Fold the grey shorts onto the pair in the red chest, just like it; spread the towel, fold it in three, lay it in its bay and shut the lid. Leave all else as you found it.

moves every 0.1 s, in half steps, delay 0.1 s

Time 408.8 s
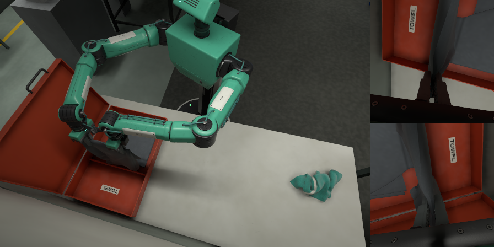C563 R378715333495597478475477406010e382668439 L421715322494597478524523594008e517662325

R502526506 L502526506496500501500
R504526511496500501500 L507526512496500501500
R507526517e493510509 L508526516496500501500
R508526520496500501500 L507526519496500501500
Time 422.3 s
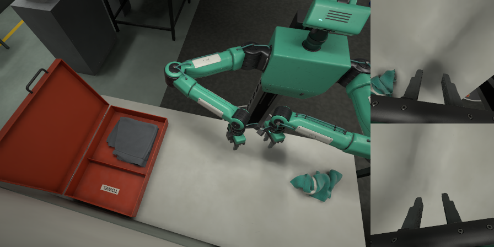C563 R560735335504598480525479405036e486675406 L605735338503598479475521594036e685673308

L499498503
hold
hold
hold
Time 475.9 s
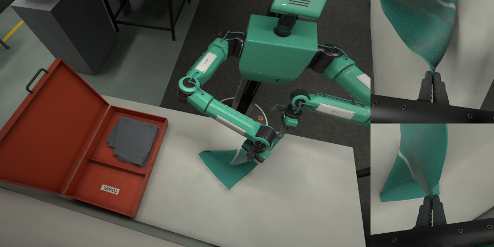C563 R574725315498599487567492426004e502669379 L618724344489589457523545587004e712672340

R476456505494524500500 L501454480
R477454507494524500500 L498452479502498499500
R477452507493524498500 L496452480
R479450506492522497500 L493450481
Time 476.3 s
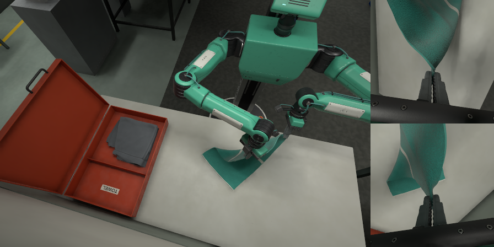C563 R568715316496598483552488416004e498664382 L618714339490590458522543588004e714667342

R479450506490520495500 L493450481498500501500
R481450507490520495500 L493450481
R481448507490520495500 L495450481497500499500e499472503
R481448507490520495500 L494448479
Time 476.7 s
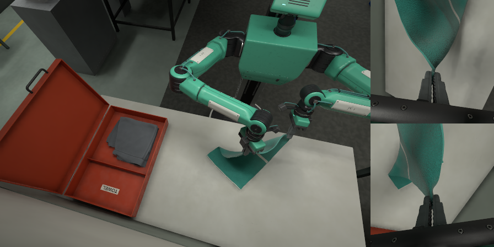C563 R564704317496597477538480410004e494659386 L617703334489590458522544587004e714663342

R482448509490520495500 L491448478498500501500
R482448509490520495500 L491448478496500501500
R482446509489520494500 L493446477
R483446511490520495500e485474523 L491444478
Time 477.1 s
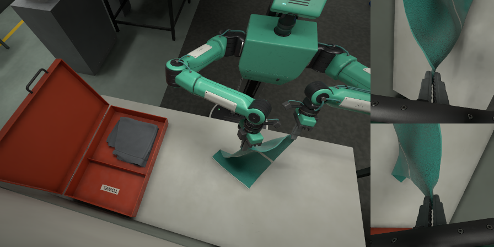C563 R560693318495595470523472407004e490654391 L615692329489589456522546586004e713657343

R484446513488520496500 L491446476498500501500
R485444512488520496500 L491446476496500500500
R484444513490520495500 L491446476496500500500
R484444513490520495500 L490444474
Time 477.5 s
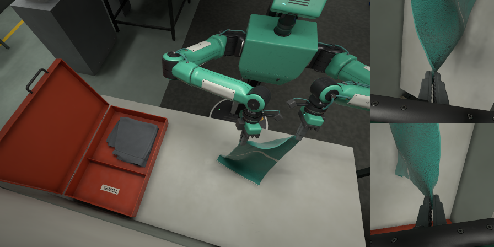C563 R556679321493592462506462408004e487647397 L613678322489588454523547585004e709651343

R485444512490520495500 L488442475498500501500
R486444514490520495500 L488442475496500501500e482474503
R484442515490520495500 L487444473e482472503
R487442516490520495500 L488444475496500501500
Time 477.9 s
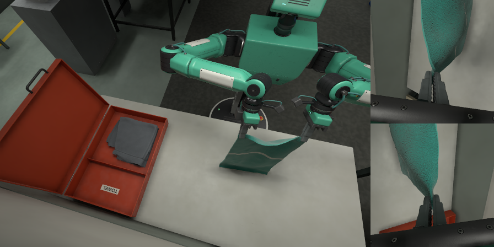C563 R552667323490589456491455411004e485641401 L610666316488587453522548585004e705645344

R489450515490518495500 L489450478
R492458512492514497500 L491460482
R493468509495510498500 L492468486
R496476506496508500500 L496476491
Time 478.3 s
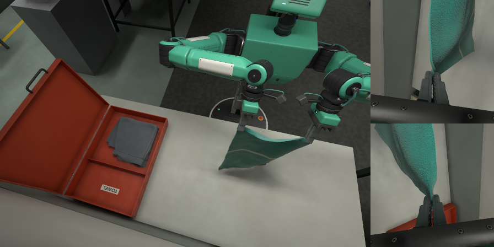C563 R550659325488587453481451415004e485638404 L608658312488587452522549584004e702642344

R498486505 L499488496498500501500
hold
hold
hold
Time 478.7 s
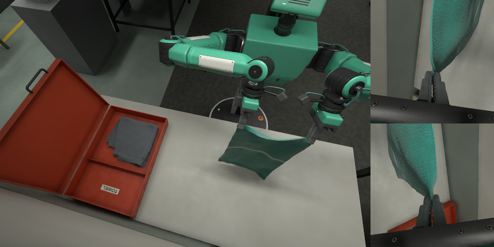C563 R550657326487587452479450416004e485637404 L608656311487587452522550584004e701641344

hold
hold
R503498503
hold
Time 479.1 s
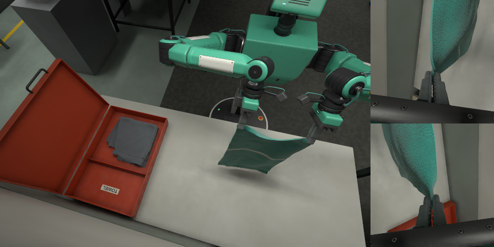C563 R550657326487587452479450416004e485637404 L608656311487587452522550584004e701641344

hold
hold
hold
hold
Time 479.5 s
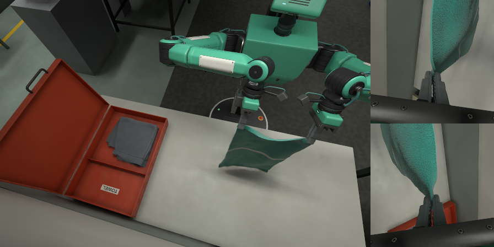C563 R550657326487587452479450416004e485637404 L608656311487587452522550584004e701641344

B500498500
B502490500
B504479500
B505468500
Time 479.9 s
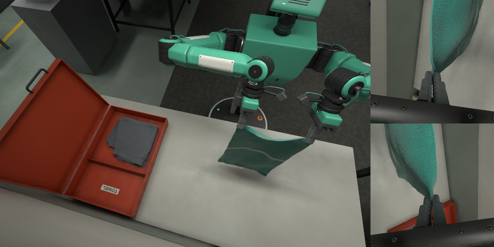C563 R549656326486587452479450416004e483637404 L606656311487587452522550584004e699641344

R486502503499502496500 B506458500
B508450500
B509444500
B510439500
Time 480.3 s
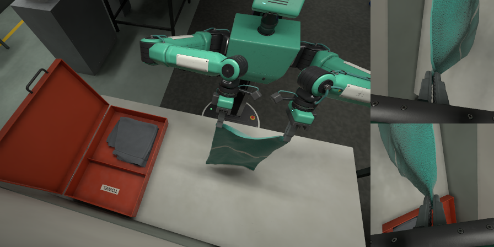C563 R524657328487587452478450416004e459637407 L582656313487587452522550584004e675641347

B510437500
R497498503500500500500 B510437500
B510438500
B510442500
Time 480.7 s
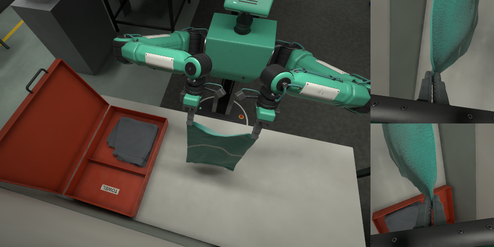C563 R496657331487587452478450416004e431637410 L554656316488587452522550584004e647641350

B508449500
B507458500
B506467501
R511496502 B504478501
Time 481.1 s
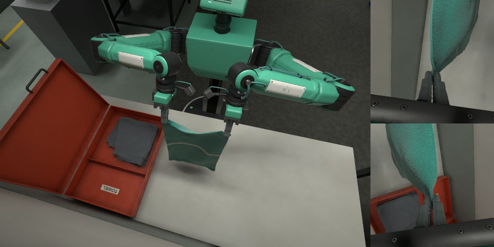C563 R477657333488587452478450416004e415637411 L535656318488587452522550584004e631641351

B501489500
hold
hold
hold
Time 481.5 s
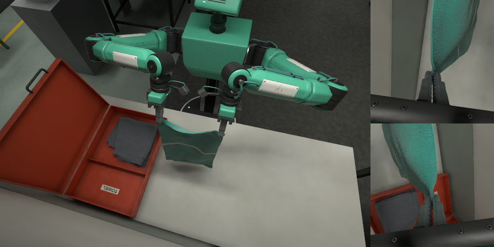C563 R475657333487587452478450416004e409637411 L532656318487587452522550584004e626641352

L496498501
hold
hold
hold
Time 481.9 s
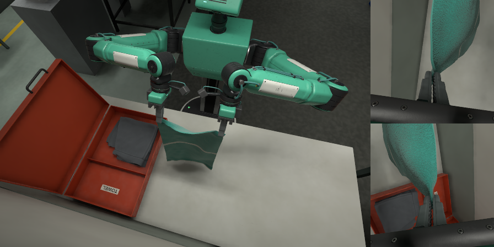C563 R474657333487587452478450416004e409637412 L531656318488587452522550584004e625641352

hold
hold
hold
hold
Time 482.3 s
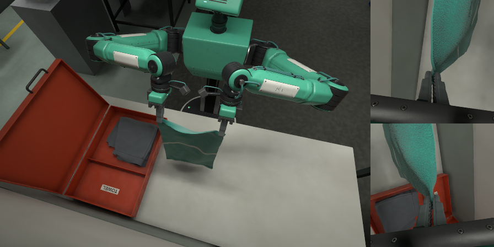C563 R474657333487587452478450416004e409637412 L532656318487587452522550584004e625641352

hold
hold
R500498494 L500498494
R497498482498500501500 L497498482498500501500
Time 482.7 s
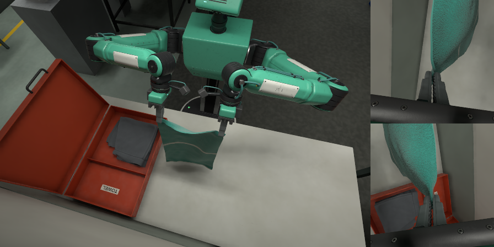C563 R474657333487587452478450416004e409637412 L532656318488587452522550584004e625641352

R492498469496500501500 L495498470496500501500
R490496459494500500500 L493498460494500502500
R489496449492500501500 L492498447494500500500
R487496440492502501500 L489498440492500501500
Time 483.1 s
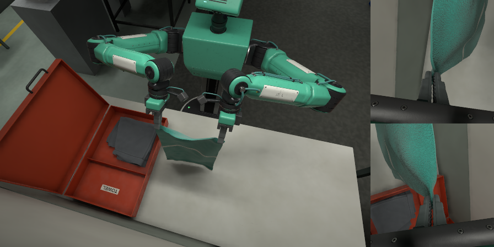C563 R473657325487585449479448417004e411638409 L530656310487585450521552583004e624642351

R487496439493500503500 L488498436493500503500
R488496436491500504500 L488498436493500503500e480506493
R486496437490500502500 L489498438491500504500e481504495
R487496439492500501500 L487498440490500502500
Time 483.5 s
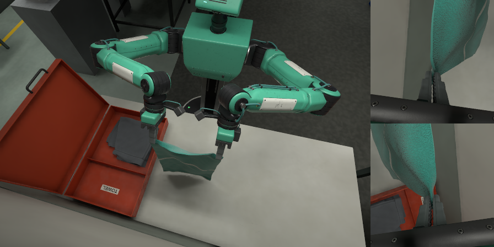C563 R470656310486582445479443420004e415639405 L528656295486583446521556580004e620644349

R486494441492500501500 L486498441490502502500
R485496439490500502500 L485498439491500504500
R482500436491500504500 L483502436493500503500
R482502432493500503500 L480504433493500503500
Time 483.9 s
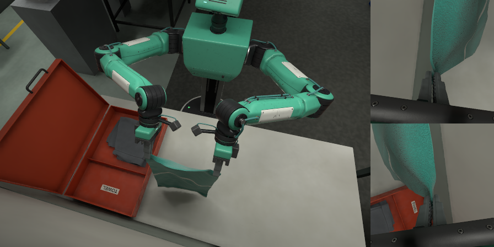C563 R465656294484579440480438424004e421641398 L524656279484579441520561577004e613646347

R481508428492500501500 L479510429492500501500e456508491
R481516430492500501500 L481516428492500501500
R484520437493500503500 L482520438493500503500
R487526451494500502500 L486526452494500502500
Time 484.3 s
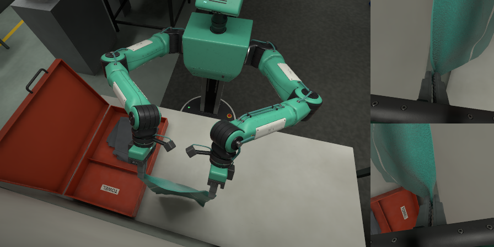C563 R461660278484576437481435426004e428645392 L520660263484576437519565574004e604648345

R494534474494500500500 L492534475494500502500
R501544497 L499542498
R503552514 L504550516
R505556524498500501500 L507558523
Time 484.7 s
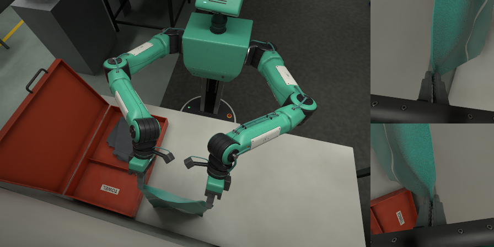C563 R461670275483574435481433428004e426650391 L519670260483575436519567572004e605654344

R509556533 L510556531e529524497
R511550539e472516515 L509550539
R513544549 L513540549
R515538554 L515540554
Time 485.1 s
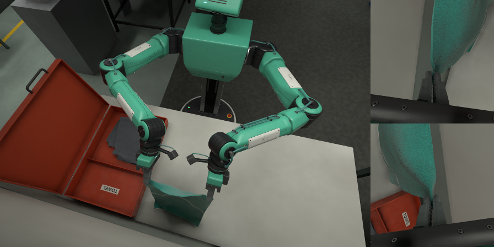C563 R462680282483574435481433428004e420653394 L521681267483574435519567572004e611657344

R516540556 L516540556
R515540554 L515540554
R512542553 L514540552
R511542551502500499500 L513542551
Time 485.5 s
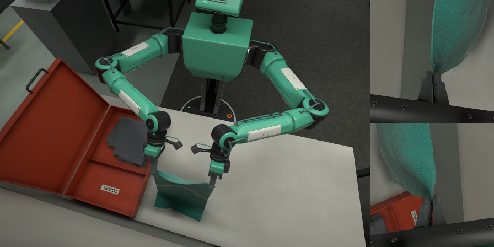C563 R466691295483574435481433429004e412656399 L524691280483575435519567572004e621662344

R513542549 L513542551
R513542549502500499500 L515542550502500499500
R515542550 L513542551e519514503
R513542551502500499500 L513542549502500499500e519514503
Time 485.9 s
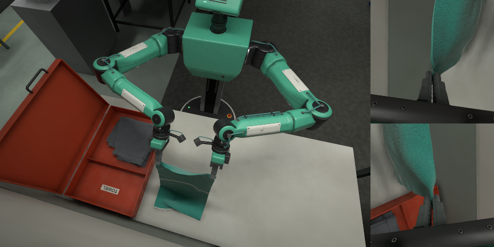C563 R468701305483575436481434428004e408660402 L527701290483575436519566573004e627666345

R513542551 L513540551e519516503
R513542551 L515542550502500499500
R513542551502500499500 L513542551
R513542549 L513540549
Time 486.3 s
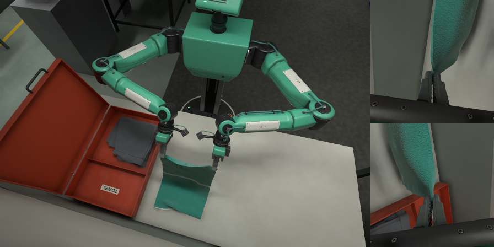C563 R471709315483576437481434427004e405663404 L530709300484576437519565573004e631669346

R513540549502500499500 L513540549502500499500
R513540551 L513542551
R513542551502500499500e493514505 L514542552502500499500
R513542551504500499500 L513542551504500500500
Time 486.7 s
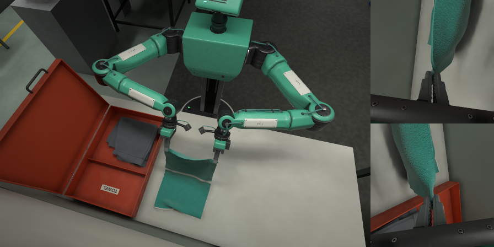C563 R474720327484577438480436426004e402668406 L533720312484577438519564574004e634675347

R513540551504500499500 L513540551
R513542551504500499500 L515540550504500499500e510516503
R513542551504500499500 L513542551e506516500
R513540551504500500500 L513540551504500499500e505522502
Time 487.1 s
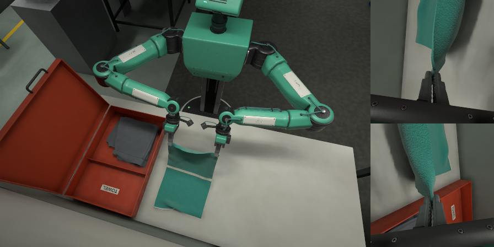C563 R476729336485578440480438424004e401671407 L535729321484578440520562576004e636678348

R513542551e499510498 L513542551504500499500e505522502
R513542551504500499500e498524501 L513542551504500499500
R513540551e497532499 L513540551504500499500
R513540551504500499500 L513540551504500499500
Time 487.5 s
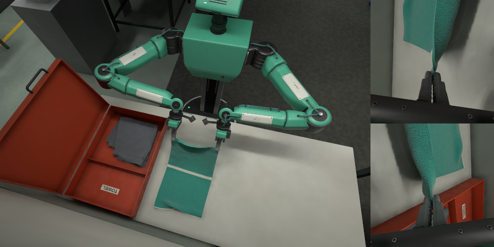C563 R479738347485580442480440423004e401676407 L538738332485580442520560578004e637683348

R514542552504500499500 L514540552504500500500
R514544552504500499500 L514544552504500500500
R513540551506500500500 L513540551506500498500
R514540552508500499500 L514540552507500497500
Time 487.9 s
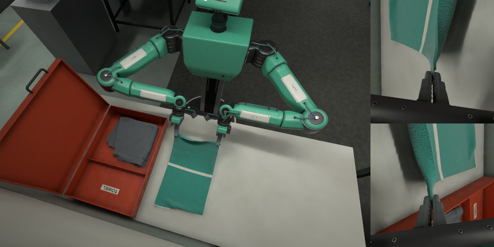C563 R482748358486582444479442421004e401682407 L541748343485582444520558579004e637688349

R514540552507500497500e507524495 L514540552507500497500
R514540552507500497500 L514540552507500497500
R514540552508500499500 L514540552508500499500
R514540552508500499500 L514540552508500499500
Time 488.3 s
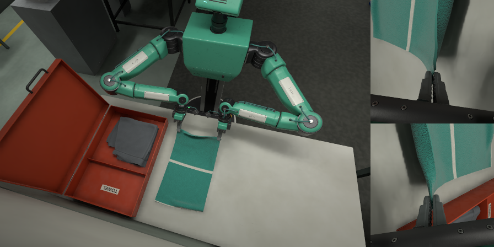C563 R485757369487585449479447418004e402689406 L544757354487585449521553582004e637695349

R515540554507500497500 L514540552507500497500
R513540555507500497500 L514538552507500497500e493526503
R512540553510500498500 L513540555510500498500e493526505
R515540554510500498500 L515540554510500498500
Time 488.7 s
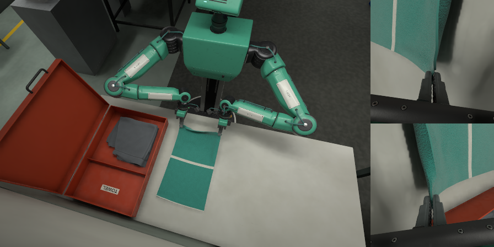C563 R488767382488588454478453415004e405699405 L547767367488588455522547585004e635704351

R515540554509500496500 L515540554509500496500
R515538554509500496500 L515536554509500496500
R512532547510500498500e512524497 L513532549510500498500
R511526539510500498500 L509526539510500498500
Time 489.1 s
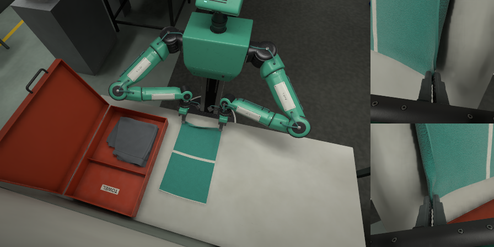C563 R491775392490591460477458412004e406705406 L550775377490591460523541588004e634710352

R507520529507500497500 L509520529
R504514522 L506514521504500499500
R503506514502500499500 L503506512
L500500504502500499500
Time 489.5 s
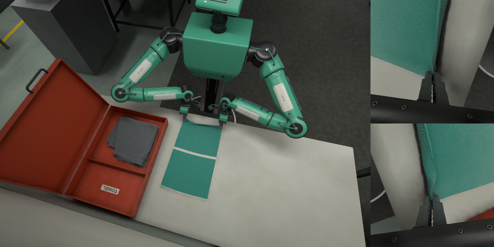C563 R492779397491593463477462410004e407709406 L551779382491593464523538590004e634715354

hold
L501498502
hold
hold
R501500502500500500522 L501500502500500500522
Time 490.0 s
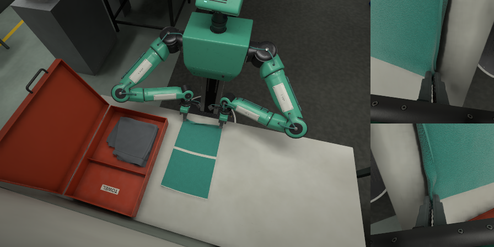C563 R492779397491593464477462410004e408710406 L551779382491593464524537590004e634715354

hold
hold
hold
hold
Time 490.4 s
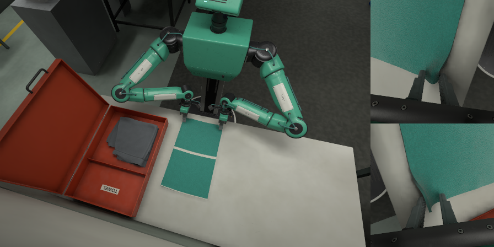C563 R493780397491593464477463410026e408710406 L551779382491593464524537590026e634715354

hold
R502494510 L502492506500500500503
R503490518503500501505 L503486512502500499506
R504486522506500500500 L503482514504500499500
R505484519508500499505 L503478514506500498500
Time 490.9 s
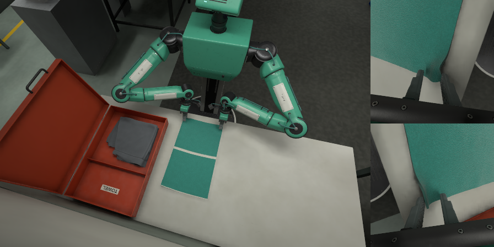C563 R493778400491594466477465409031e408710406 L552777384491594466524535590032e634714354

R505476513510500498500 L502470510512500497500e501474491
R504468505514500497500 L500464506516500496505e504464488
R501464497517502495500 L501464502516500496500
R500462494517502495505 L497466497516502496500
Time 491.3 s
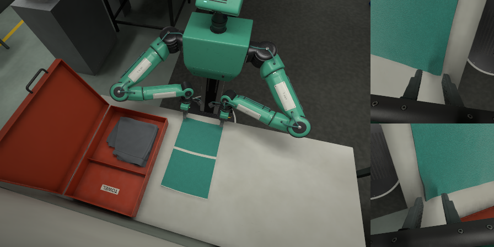C563 R494772401493597476475475406034e407705405 L552770385493597475524525594037e635708352

R500464489516500496500 L497468493515502494500
R500468485511500496503 L496474491511500496505
R500474485507500497500 L496480491508500499500
R499480487506500498500 L497486493506500498500
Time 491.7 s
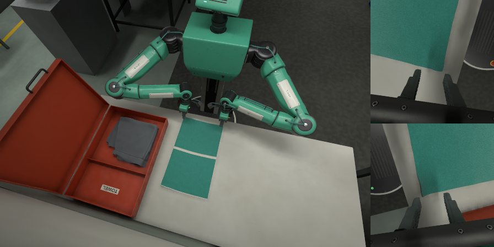C563 R494765398496599485475484405042e404698406 L551764383496599485525516595042e636702351

R500488494 L499492496
hold
hold
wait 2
R501500502
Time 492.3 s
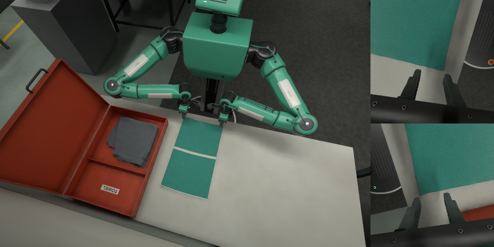C563 R494763397496599486475486404042e404697406 L551763382496599486525515596042e636702350

L503500501
R500500500501500502500
hold
R501500502
hold
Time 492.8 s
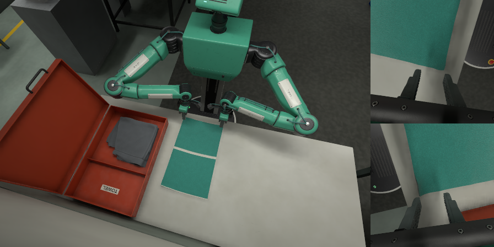C563 R494763397496599487475486404042e404697405 L551763382496599486525515596042e636702351

hold
R501504504 L500504504
R503512507 L500512506502500499500
R504518511501500497500e501506502 L499520509
R505524513 L497526510
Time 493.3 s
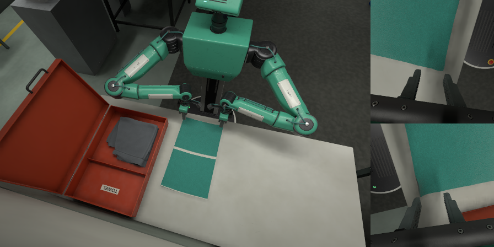C563 R494766398496599487475486404042e405698405 L551766383497599487525514596042e636704351

R505534513 L498532511503498501500
R505540513502498499500 L500538511
R504540511 L501542508
R504540509 L501542508502500499500
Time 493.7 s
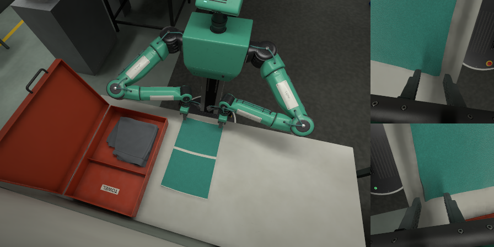C563 R495773400497599488475488404042e406704406 L551773385497599488525513596042e635709352

R502536506 L500536504
R501530502 L499528503
R501522502 L499520503
R501516502 L500514504
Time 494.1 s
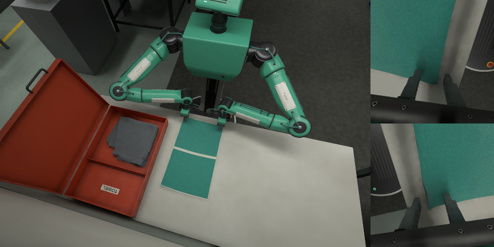C563 R495781401497599488475488404042e406708407 L551781385497599489525512596042e635712354

L501508502
hold
hold
R501502502500500500489 L500500500500500500490
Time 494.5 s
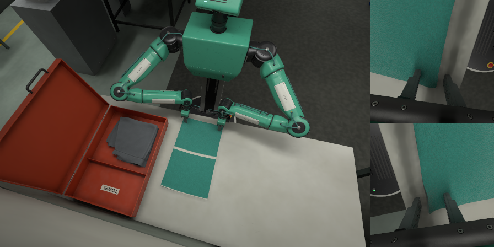C563 R495782401497599488475488404042e406709407 L551783386497599489525512596042e635713354

hold
R500502500
L501498502
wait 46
R501500502500500500490 L501498502500500500490
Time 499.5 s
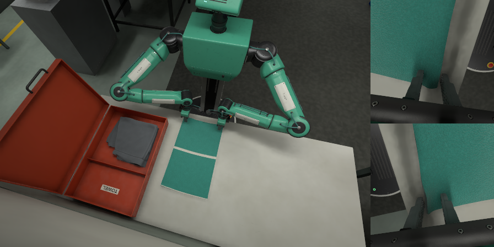C563 R495783401497599488475488404031e406709407 L551783386497599489525512596032e635713354

hold
hold
R501500502 L500500500498500501497
hold
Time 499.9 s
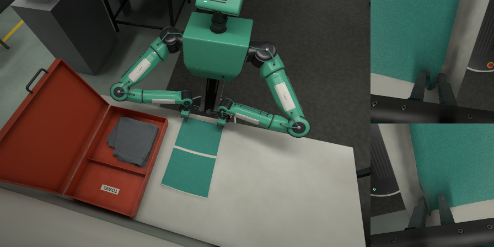C563 R495783401497599488475488404021e407709407 L551783386497599489525511596022e636713354

L501500502500500500500
R501500502499500498490 L501500502500500500491
hold
R499500503500500500500
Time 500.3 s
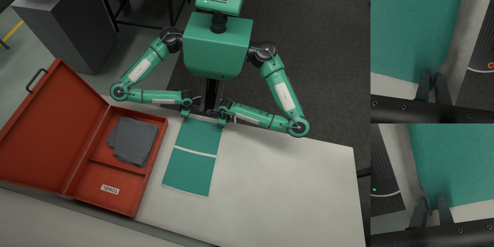C563 R495783401497599488475488404012e406709408 L551783385497599488525512596010e636713354

R500502500500500500497
hold
hold
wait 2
R501498502
